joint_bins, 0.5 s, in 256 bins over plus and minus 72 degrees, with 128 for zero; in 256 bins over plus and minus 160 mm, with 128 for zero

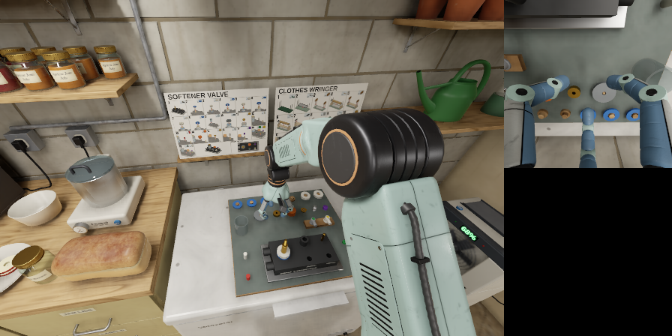R joints -5 30 95 -1 49 -55, 515 46 110, -1 0 -100, 50 87 0, 55, tips 0 -36 147, 31 18 147, -30 18 147. Torso joints 291. Base. Camera 56 197 704, 77 -12 -63, -15 -99 0

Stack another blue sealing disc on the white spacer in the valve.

129 158 76 128 150 126 99 128 128 128 128 128 128 128 128 128 128 128 128 128
